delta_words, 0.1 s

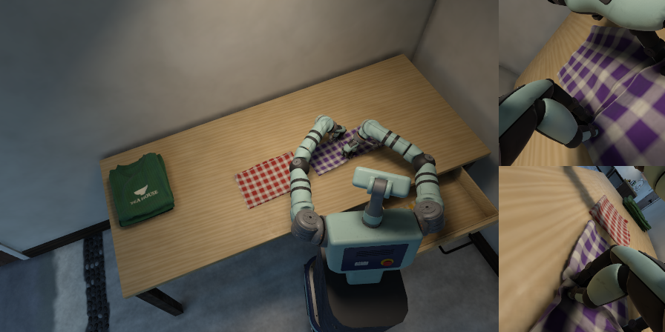R 358 1581 962, -1 100 -1, -94 -1 -33, 0, tips 13 29 104, 18 41 105, 5 42 105. L 330 1581 1075, 2 100 0, -91 2 -40, 0, tips 14 -23 104, 17 -36 103, 4 -36 104. Base. Camera 2394, -8 86 50, 100 9 0

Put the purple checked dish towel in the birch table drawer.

R down 3 tipaway 0t504531484i498481489m499490495 L left 1 down 3 away 1 tipaway 0 close 1t502470487i497517490m501508495
